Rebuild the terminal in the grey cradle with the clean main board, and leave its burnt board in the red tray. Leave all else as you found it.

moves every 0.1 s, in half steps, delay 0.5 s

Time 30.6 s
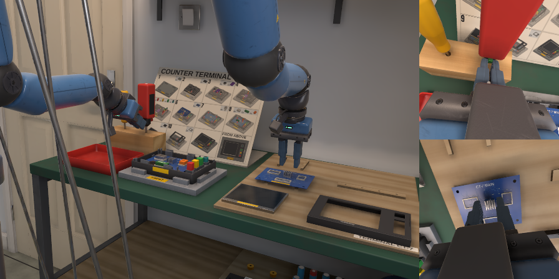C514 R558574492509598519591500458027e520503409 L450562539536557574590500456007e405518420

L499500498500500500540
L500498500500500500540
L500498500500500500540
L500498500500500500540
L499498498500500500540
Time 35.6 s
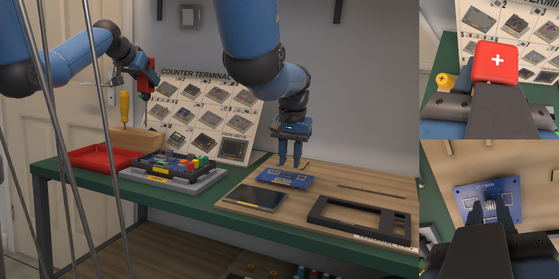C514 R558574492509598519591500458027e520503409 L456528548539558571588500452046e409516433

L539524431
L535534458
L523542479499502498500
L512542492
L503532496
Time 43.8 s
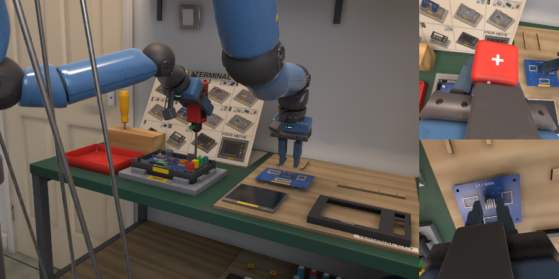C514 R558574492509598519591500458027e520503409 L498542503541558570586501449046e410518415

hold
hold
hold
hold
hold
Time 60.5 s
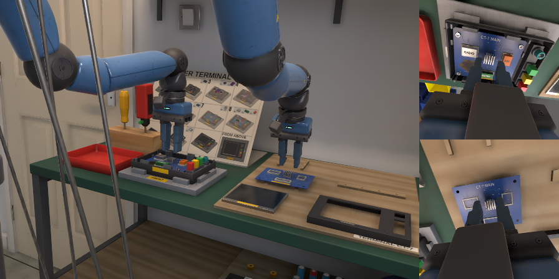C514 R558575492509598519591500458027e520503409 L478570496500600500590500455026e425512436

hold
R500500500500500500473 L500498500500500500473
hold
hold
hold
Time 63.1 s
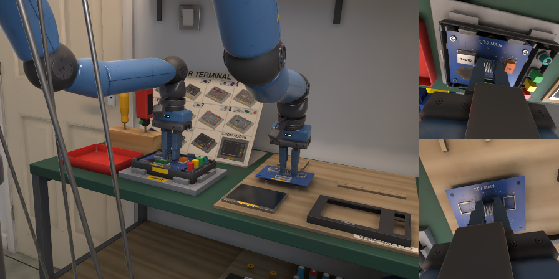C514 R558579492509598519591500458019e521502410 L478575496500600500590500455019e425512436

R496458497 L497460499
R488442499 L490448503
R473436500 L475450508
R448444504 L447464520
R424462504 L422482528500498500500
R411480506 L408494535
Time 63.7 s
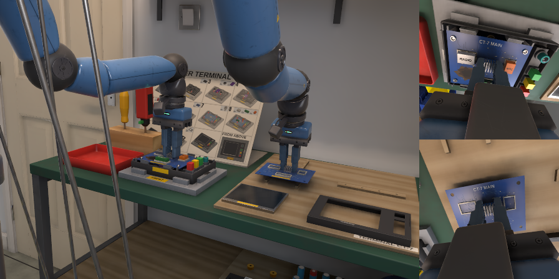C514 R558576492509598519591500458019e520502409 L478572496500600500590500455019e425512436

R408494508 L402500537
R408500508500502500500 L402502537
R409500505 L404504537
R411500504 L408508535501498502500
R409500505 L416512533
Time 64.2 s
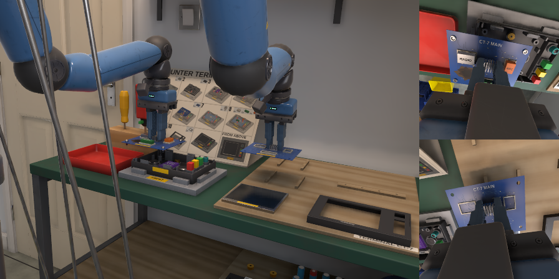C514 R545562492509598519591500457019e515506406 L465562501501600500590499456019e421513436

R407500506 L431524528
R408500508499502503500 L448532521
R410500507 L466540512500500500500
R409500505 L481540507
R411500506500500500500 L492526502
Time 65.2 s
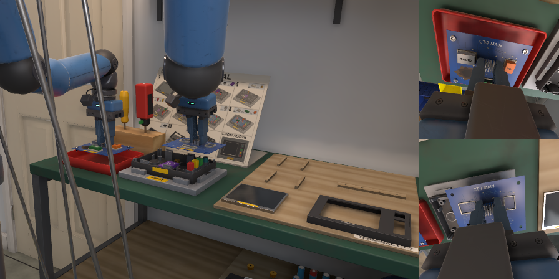C514 R494563496509598518590500456019e496508405 L428574515501600500590499457019e409514438

R491518500
R497506499
hold
hold
R499508498507502496500 L500508500
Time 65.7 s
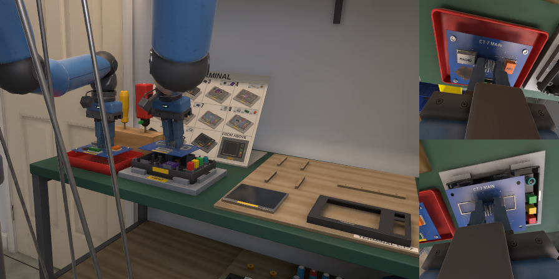C514 R480566497509598518590500456019e490506408 L428574515500600500590500457019e409514437

R498516501513502494500 L500520500
R498518501 L500524500
R500514500 L500524500
R498510496 L500520500
R497504495 L500516500
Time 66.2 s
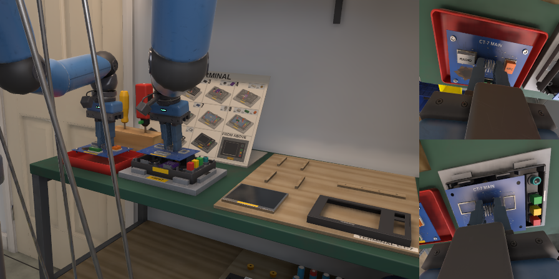C514 R479568497509598519590500455019e490506408 L428574515500600500590500457019e409514437

R497504495498500501500 L499512498
R500508496495500503500 L499508498
R500512496493500504500 L499506498
R499514498491500504500 L500506500
R499514498 L500504500
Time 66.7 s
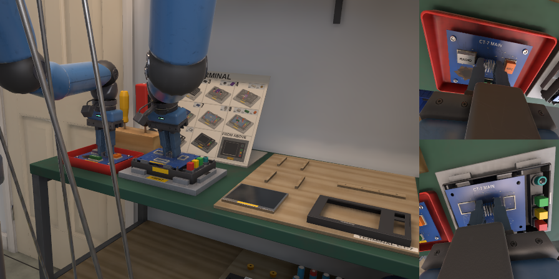C514 R479572497512596524589500455019e489507406 L428581515500600500590500457019e409514438

R501514497 L499504498
hold
hold
R501506497
hold
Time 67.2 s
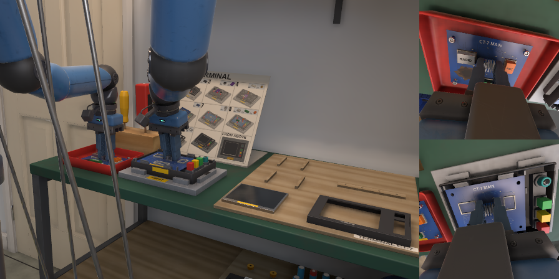C514 R479575497509598519589500455019e489506408 L428583515500600500590500457019e409514438

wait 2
R501494497
R501482497
R497474499
R499472498
R500472500499500498500
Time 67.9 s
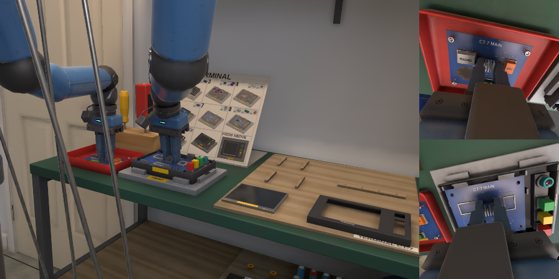C514 R479576497508598520589502455019e489505408 L428584515500600500590500457019e409514438

R501474502498500496500
R501484502
hold
hold
hold
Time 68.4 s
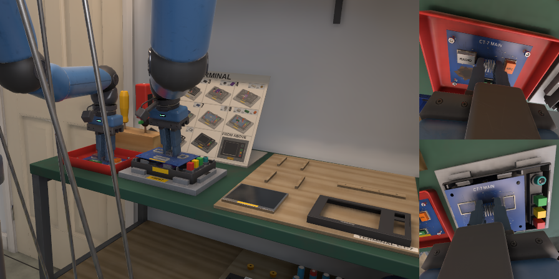C514 R479571497509598519590500455019e489506408 L428584515500600500590500457019e409514438

R500508500507500496500
R501516502511500495500
R500518500507500496500
R499516498504500498500
R498510496
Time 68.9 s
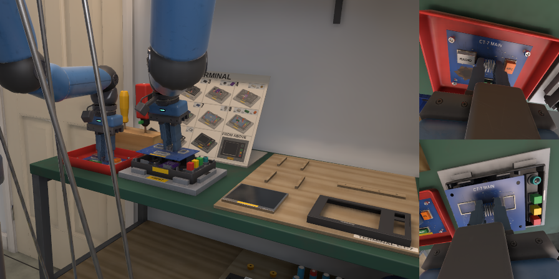C514 R479568497511598518590498455019e489505409 L428584515500600500590500457019e409514438

R497504495
R497504495496500502500
R498508496495500503500
R499514498493500504500
R500514500491500504500
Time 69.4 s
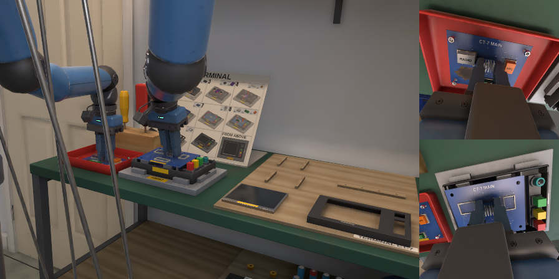C514 R479572497514596523589498455019e489507406 L428584515500600500590500457019e409514438

R500514500
R500512500
hold
hold
hold
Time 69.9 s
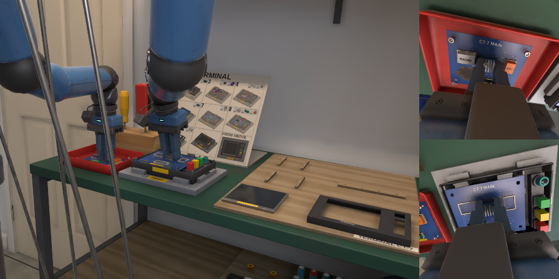C514 R479575497512597520589498455019e489506408 L428584515500600500590500457019e409514438

hold
R499500498500500500510 L502500499500500500510
R499500498500500500508 L501500497500500500505
hold
hold
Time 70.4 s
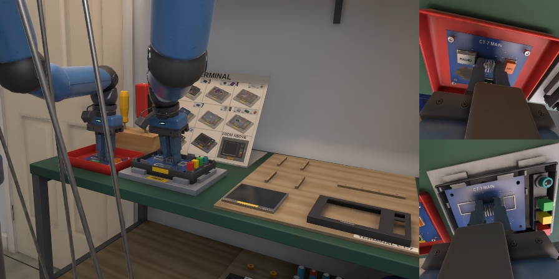C514 R479577497511598518589498455019e489505410 L428584515500600500590500457019e409514438

hold
hold
hold
hold
R500496500 L500496500
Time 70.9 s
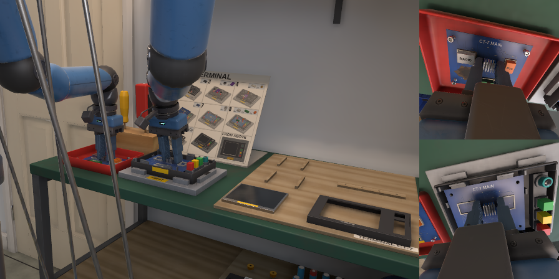C514 R479577497511598518589498455028e489504410 L428584515500600500590500457024e409514438

R500480500 L500480500
R502460499 L503466501500500500496
R510442493 L520468504
R523434484500500500503 L539476507
R547450468496500502500 L555488513
R568472453495500503500 L563502515
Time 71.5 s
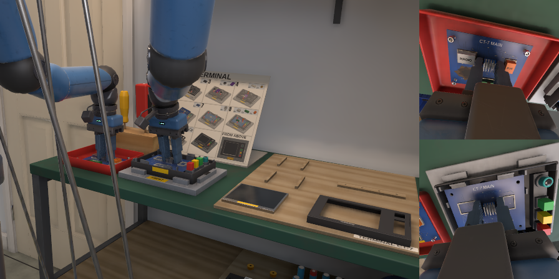C514 R479577497511598518589498455027e489505410 L428584515500600500590500457024e409514438

R581488444493500504500 L557512512
R585496442493500504500 L542516508
R587500441493500504500 L521510505
R584500440493500504500
R583500438493502504500
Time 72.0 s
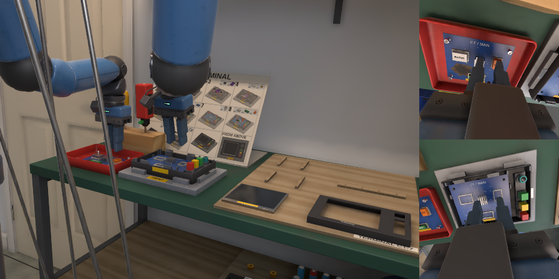C514 R484563493510598517589498455029e492508405 L436577517500600500590500457020e412513441

R584500440494500501500
R586500439494500501500
R585500442493500504500
R585500442493500504500
R584500440492500502500
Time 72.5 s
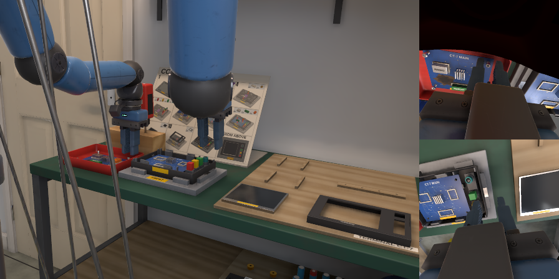C514 R507561478506599512590499456030e500514392 L445580519500600500590500457020e416510445

R581504442492500502500
R574510447493500504500
R564522457495502503500
R548532467496502500500
R535546476497500499500
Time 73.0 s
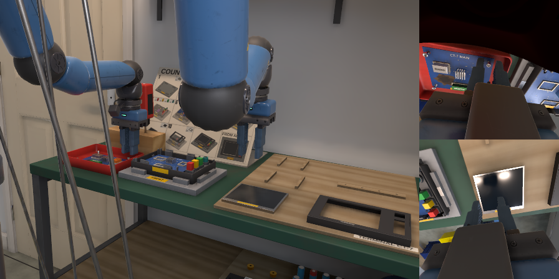C514 R530561461503600506590500456030e505516383 L445580519500600500590500457020e416511445

R523554484
R513552491
R506544495
R501526497
R500508500
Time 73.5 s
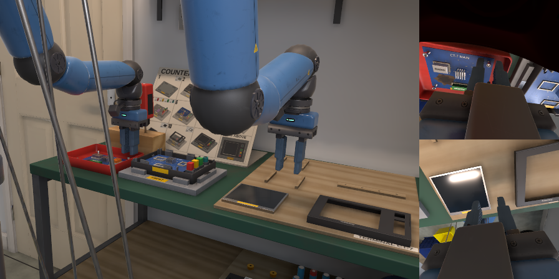C514 R549565448500600501589500455030e509516380 L445580519500600500590500457020e416511445

R500500500
hold
L500502500
L502508499
L502516499
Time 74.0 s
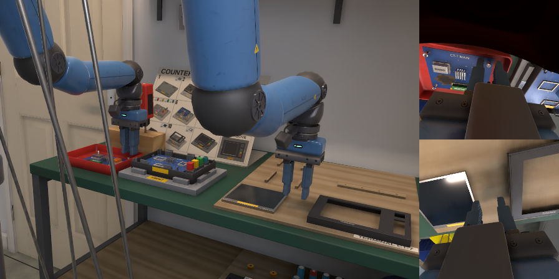C514 R553578446500600500589500455030e509517379 L445580519500600500590500457020e416511445

L500516500
L500512500
hold
hold
L500498500500498500480
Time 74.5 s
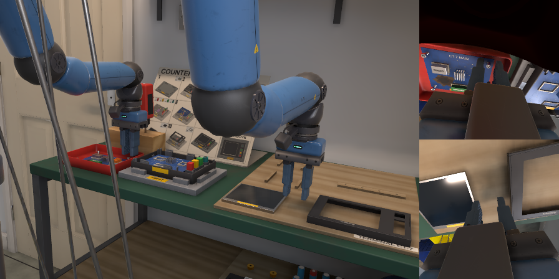C514 R553578446500600500589500455030e509517378 L445581519500600500590500457020e416510445

hold
hold
hold
hold
hold
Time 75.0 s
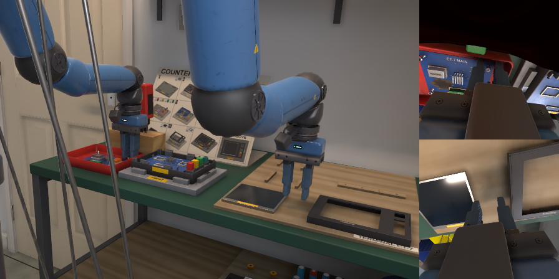C514 R553578446500600500589500455030e509517378 L445583519500600500590500457020e416510446

hold
hold
L500486500
L499468498
L504448494
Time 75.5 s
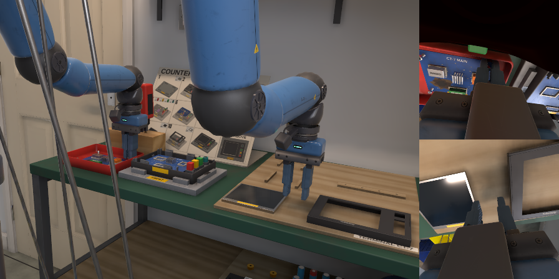C514 R553578446500600500589500455030e509517378 L445583519500600500591500458008e416510446

L513434487
L533440468500502500500
L552456447
L565476434
L573492428
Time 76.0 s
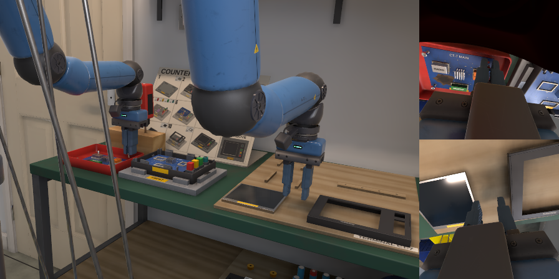C514 R553578446500600500589500455030e509517378 L445579519500600500591500458007e416511445

L575496427
L574496425
L574496425
L573498428497502499500
L567502433
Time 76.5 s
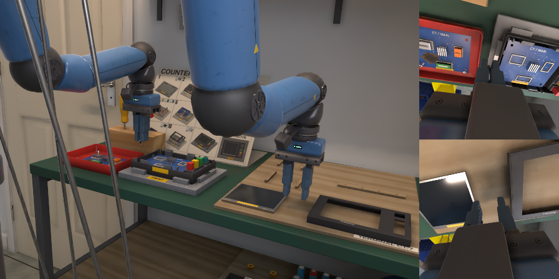C514 R553578446500600500589500455030e509517379 L458567507500600501590500457007e418513438

L557508445
L538524463
L520536481
L505536493
L500526500
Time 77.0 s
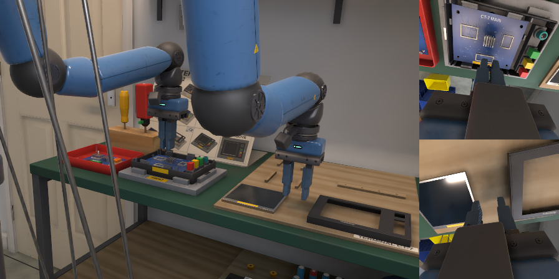C514 R553578446500600500589500455030e509517379 L478566487500600500590500456007e422514430

L500514500
hold
hold
hold
L498498501
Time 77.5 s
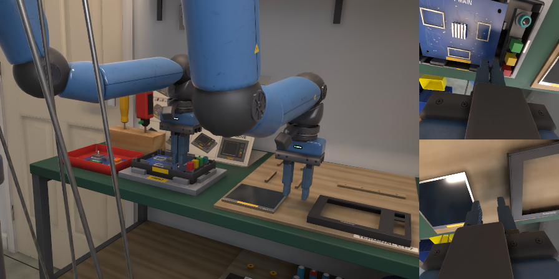C514 R553578446500600500589500455030e509517378 L485573479500600499590500456007e424514428

L496500502
L498504501
L500506500
L500506500
L500508500
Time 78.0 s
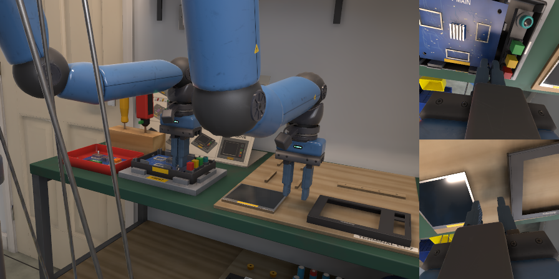C514 R553578446500600500589500455030e509517378 L485574479500600499590500456007e424514428

L499508498
L499506498
hold
L498502501501500502500
hold
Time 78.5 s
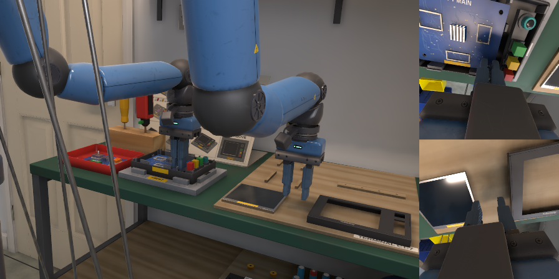C514 R553578446500600500589500455030e509517378 L485576480500600499590500456007e424514428

hold
L498498501500500500510
L498498501500500500505
hold
hold
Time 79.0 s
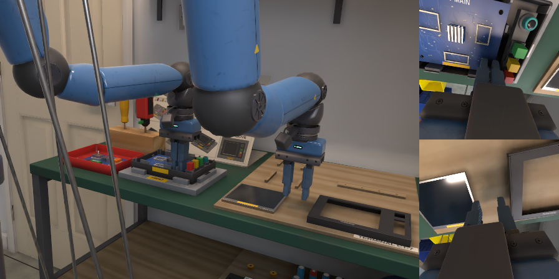C514 R553578446500600500589500455030e509517378 L485577480500600500590500456007e424514428

L499498498
L499486498
L500470500
L496458504
L487454511500500500508
L466470526
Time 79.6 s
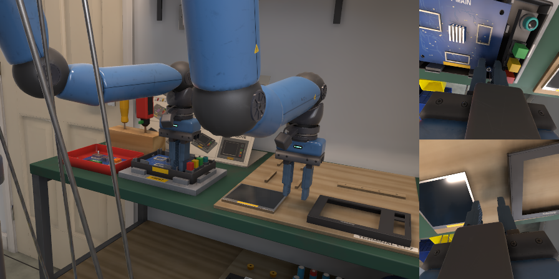C514 R553578446500600500589500455030e509517379 L485577480500600500590500456012e424514428

L444488544
L427498556
L418504563
L415506567
L417506566
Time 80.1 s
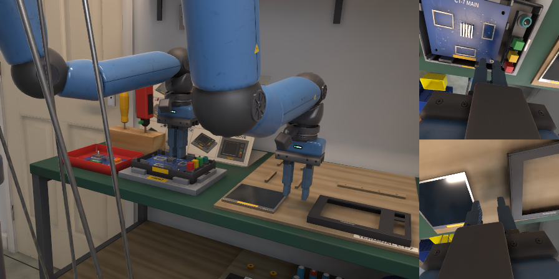C514 R553578446500600500589500455030e509517379 L483568481500600500590500456012e423514428

L418504563
L418504563
L417504566
L415506567
L415506567503498501500
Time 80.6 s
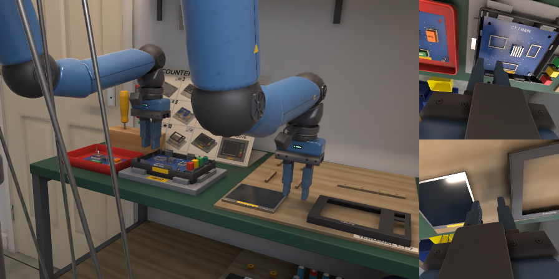C514 R553578446500600500589500455030e509517378 L462568498501600499590499456020e418515431

L419504565
L424506558
L434510551
L450520538
L465528529
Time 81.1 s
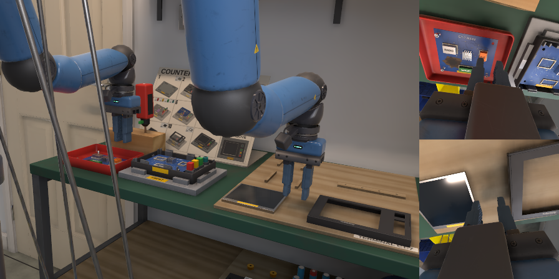C514 R553578446500600500589500455030e509517378 L439570516501600499590499456020e413513439

L479536517
L489536510
L496524502
hold
hold
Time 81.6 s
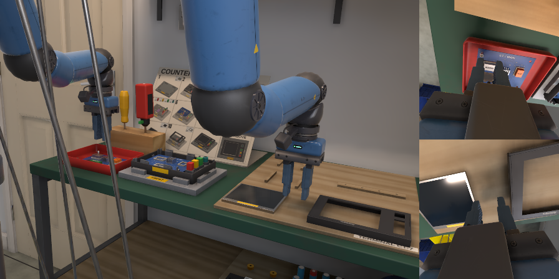C514 R553578446500600500589500455030e509517378 L421574530500600500590500457020e409509450

hold
L500508500
L500516500
L500516500
L500512500
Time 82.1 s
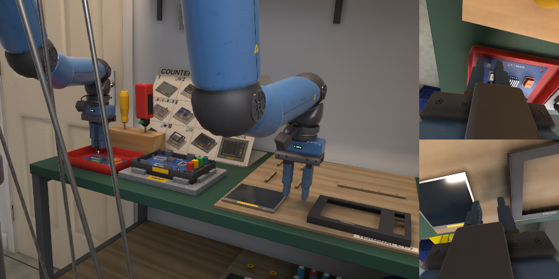C514 R553578446500600500589500455030e509517378 L419580531500600500590500457020e408508453

hold
L500500500
L500500500500500500480
hold
hold
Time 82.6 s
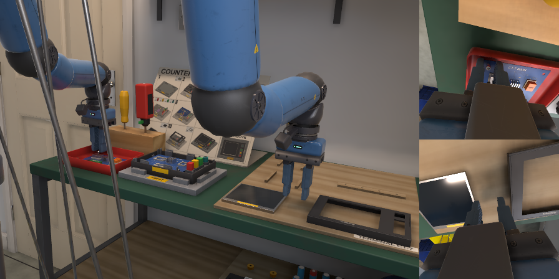C514 R553578446500600500589500455030e509517378 L419583531500600500590500457020e408507454

hold
hold
hold
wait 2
L499486498
L501468497
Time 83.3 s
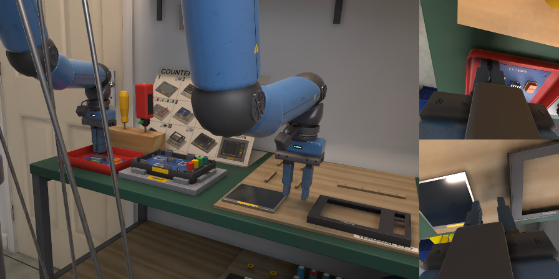C514 R553578446500600500589500455030e509517378 L419583532500600500590500457008e408507454

L504446496
L514432488
L531440469
L551456450
L566476436
L574490429498502501500
L577496426
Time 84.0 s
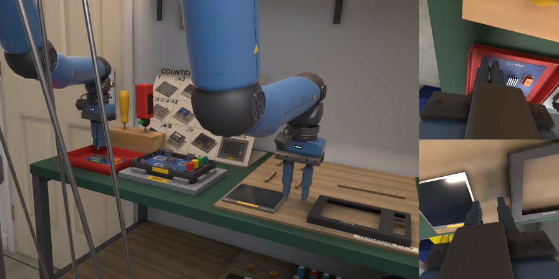C514 R553578446500600500589500455030e509517379 L419577531500600501590500457008e408508452

L577496426
L577498426
L573498428
L568502435499502498500
L557508445
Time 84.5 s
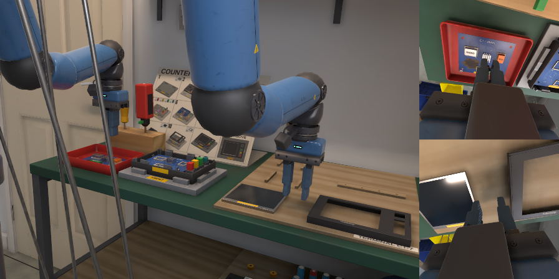C514 R553578446500600500589500455030e509517379 L433566517499600501590501456008e411513441

L538524463
L518538482
L505538493
L502526499
L500512500
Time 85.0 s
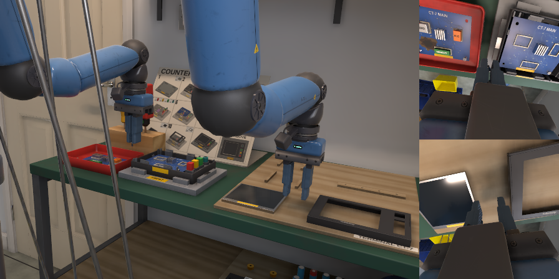C514 R553578446500600500589500455030e509517379 L454566498499600501590501456008e414516429

hold
hold
L500500500
hold
hold
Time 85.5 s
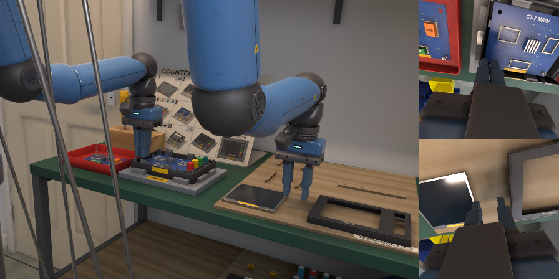C514 R553578446500600500589500455030e509517378 L459574493500600500590500456008e414516427

L502502499
L502504499
L502506499
L500508500
L500508500
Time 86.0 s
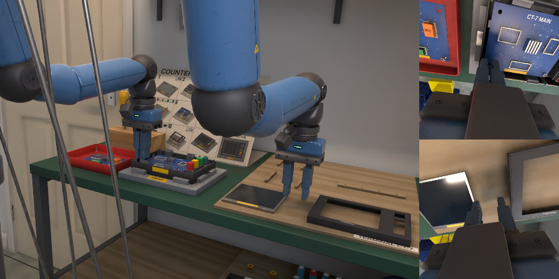C514 R553578446500600500589500455030e509517378 L459574493500600500590500455008e414517427

L500506500
L500506500
hold
L500502500502500499500
hold
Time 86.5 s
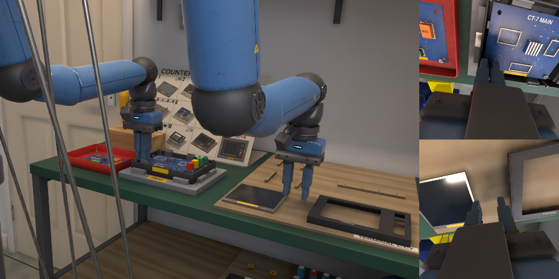C514 R553578446500600500589500455030e509517378 L459576493500600500590500455008e414516427

hold
L500500500500500500510
L500500500500500500505
hold
hold
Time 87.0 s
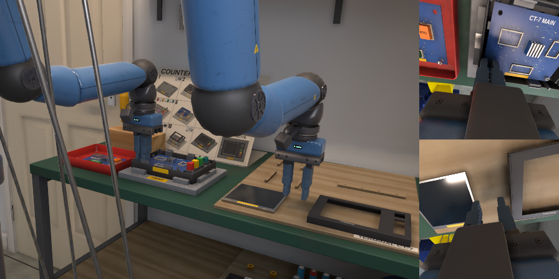C514 R553578446500600500589500455030e509517378 L459577493500600501590500455008e414517427

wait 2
L499498498
L501496497
L502488499
L502474499
L500460500
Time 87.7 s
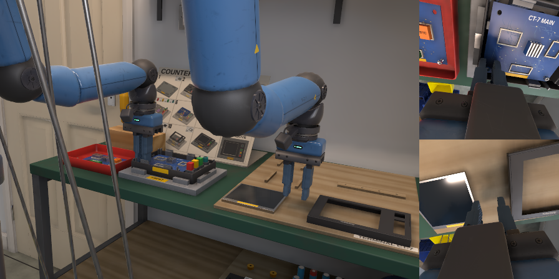C514 R553578446500600500589500455030e509517378 L460577493500600501590500455013e414517427

L496452500
L477462503498500501507
L448484508498498501500
L426506512
L411520513500498500500
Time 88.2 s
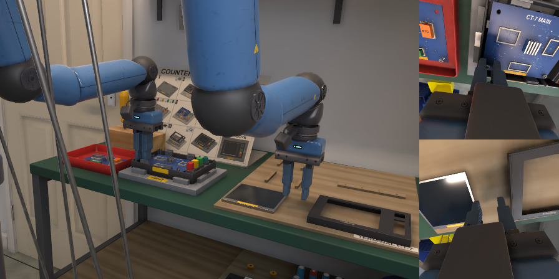C514 R553578446500600500589500455030e509517379 L460574492500600501590500455013e414517426

L415528513
L437536509
L462542505
L479544504
L489534501
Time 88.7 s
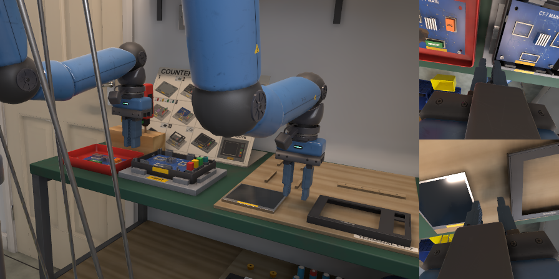C514 R553578446500600500589500455030e509517379 L450568494500600500590500456013e411517425

L497516499
hold
hold
L500508500
L500516500500498500500
